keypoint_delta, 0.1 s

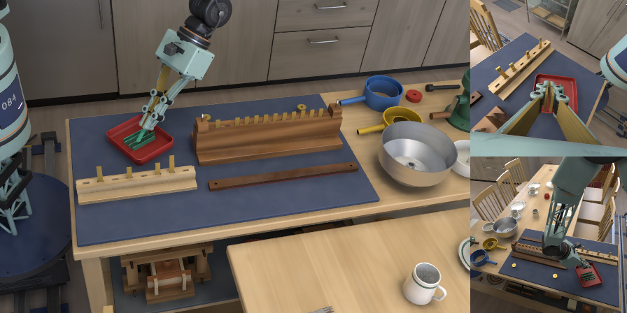R -157 976 1126, -44 79 -43, -70 0 71, 1. Base. Camera 1081, 5 69 72, 100 -8 0

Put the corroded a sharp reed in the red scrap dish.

R501516500495498503501498497 B500500500
